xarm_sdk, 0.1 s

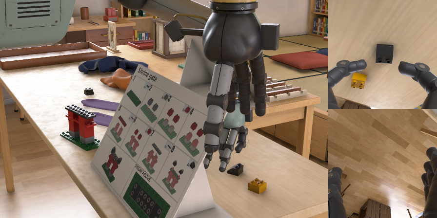R 202 -504 1114, 1 -1 -100, 82 58 1, 126, tips 0 -75 145, 23 74 147, 0 74 147, -23 74 147. L 531 -104 827, 3 -7 -100, 90 44 -1, 45, tips 0 33 129, 23 -103 129, 0 -30 130, -23 -103 129. Base. Camera -175 -981 1336, 47 82 -32, 87 -50 -1
right.set_servo_cartesian([201.9, -504.0, 1114.4, 179.7, 0.6, 125.2])
right.set_gripper_position(850)
right.move_thumb(0.0, -75.3, 145.1)
right.move_index(23.0, 73.6, 146.7)
right.move_middle(0.0, 73.6, 146.7)
right.move_ring(-23.0, 73.6, 146.7)
left.set_servo_cartesian([531.0, -103.5, 826.5, -179.6, 4.1, 116.1])
left.set_gripper_position(304)
left.move_thumb(0.0, 32.5, 129.1)
left.move_index(23.0, -102.6, 129.2)
left.move_middle(0.0, -30.3, 130.4)
left.move_ring(-23.0, -103.1, 128.8)
base.move(0.0, 0.0, 0.0)

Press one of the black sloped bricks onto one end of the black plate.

right.set_servo_cartesian([202.0, -504.2, 1114.3, 179.7, 0.6, 125.2])
left.set_servo_cartesian([537.5, -110.4, 806.4, -179.7, 4.1, 116.1])
left.set_gripper_position(296)
left.move_thumb(0.0, 31.6, 128.6)
left.move_index(23.0, -102.8, 129.5)
left.move_middle(0.0, -28.3, 130.4)
left.move_ring(-23.0, -103.1, 128.9)
